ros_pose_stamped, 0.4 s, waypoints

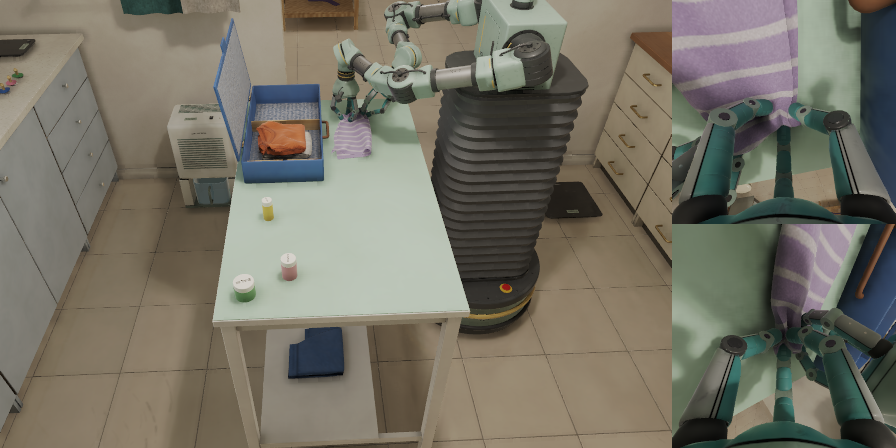R 466 -127 873, 61 14 -78, 78 -30 55, 6, tips 0 -11 146, 11 5 147, -8 4 147. L 538 -129 857, 0 0 -100, 99 17 0, 26, tips 0 15 147, 20 -12 147, -21 -13 148. Base. Camera 650 1597 1855, -3 -75 -66, -100 5 -1
right_pose: {position: {x: 0.4663, y: -0.1271, z: 0.8728}, orientation: {x: 0.748, y: 0.576, z: 0.300, w: 0.139}}
right_gripper: {position: 0.0059}
right_thumb: {thumb_x: 0.0000, thumb_y: -0.0114, thumb_z: 0.1463}
right_index: {index_x: 0.0107, index_y: 0.0053, index_z: 0.1467}
right_middle: {middle_x: -0.0083, middle_y: 0.0045, middle_z: 0.1471}
left_pose: {position: {x: 0.5382, y: -0.1293, z: 0.8565}, orientation: {x: 0.645, y: 0.764, z: 0.001, w: 0.002}}
left_gripper: {position: 0.0259}
left_thumb: {thumb_x: 0.0000, thumb_y: 0.0148, thumb_z: 0.1471}
left_index: {index_x: 0.0203, index_y: -0.0117, index_z: 0.1468}
left_middle: {middle_x: -0.0211, middle_y: -0.0126, middle_z: 0.1477}
base: {forward: 0.0000, left: 0.0000, turn_left: 0.000}

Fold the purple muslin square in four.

right_pose: {position: {x: 0.4662, y: -0.1276, z: 0.8723}, orientation: {x: 0.749, y: 0.576, z: 0.298, w: 0.138}}
right_gripper: {position: 0.0000}
right_thumb: {thumb_x: 0.0000, thumb_y: -0.0044, thumb_z: 0.1430}
right_index: {index_x: -0.0002, index_y: 0.0001, index_z: 0.1405}
right_middle: {middle_x: 0.0031, middle_y: -0.0023, middle_z: 0.1405}
left_pose: {position: {x: 0.5382, y: -0.1286, z: 0.8542}, orientation: {x: 0.645, y: 0.764, z: 0.003, w: 0.001}}
left_gripper: {position: 0.0129}
left_thumb: {thumb_x: 0.0000, thumb_y: 0.0048, thumb_z: 0.1463}
left_index: {index_x: 0.0128, index_y: -0.0077, index_z: 0.1465}
left_middle: {middle_x: -0.0194, middle_y: -0.0112, middle_z: 0.1466}
base: {forward: -0.0007, left: -0.0004, turn_left: 0.000}
